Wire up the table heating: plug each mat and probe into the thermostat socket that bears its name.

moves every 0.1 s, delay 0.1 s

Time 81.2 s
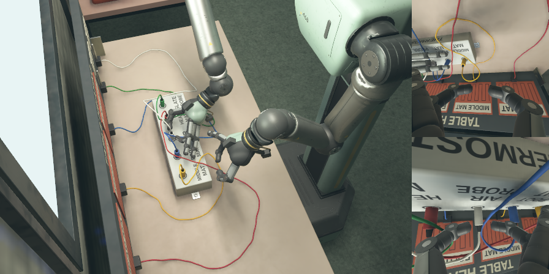C555 R468786450430556455554500416035t500473630i523603629m500526630r477603629e485688529 L505757400443582496508500400025t500522629i523397629m500479631r477397629e592772435

R518482514t500496501
R521476522t500499500
R521471529t500500499
R521468534t500501499
R520468533
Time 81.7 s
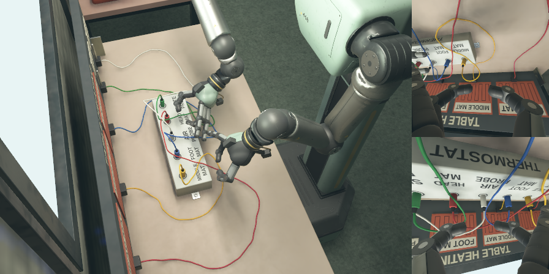C555 R477774460430556455554500416045t500467630i523603629m500530630r477603629e483689543 L506756400443582496508500400025t500522629i523397629m500479631r477397629e592772435

R513476522e506532538
R505486512e505524519
R504490502500500501500e506528511
R504492502e510537512
R505490501e515549511
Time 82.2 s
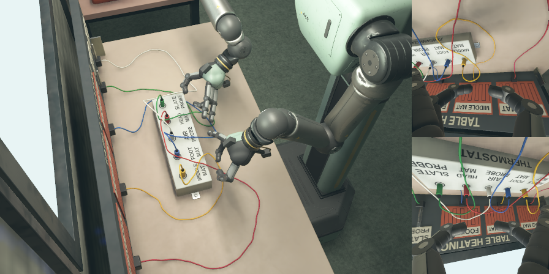C555 R482765469430555455554500416045t500468629i523603629m500530630r477603629e487704561 L505757400443582496508500400025t500522629i523397629m500479631r477397629e592772436

R505489501e524561512 L501499501
R505490504500500501500e535566514 Le498502499
R505489504499499501500e542564512
R503489504499500501500e548562508
R502487501e553557501
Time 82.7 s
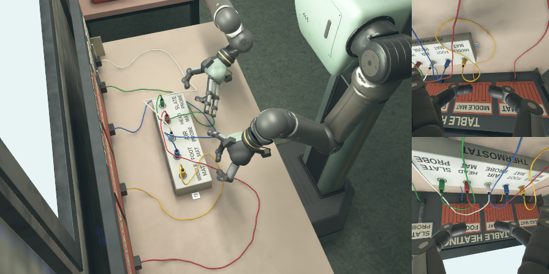C555 R483761470431556454555499416045t500468629i523603629m500530630r477603629e502736569 L505757400443582496508500400025t500522629i523397629m500479631r477397629e592772435

R501487502500501501500e550547496
R500491503e530525496
R501495501500501501500e509506498
Re498498499
hold
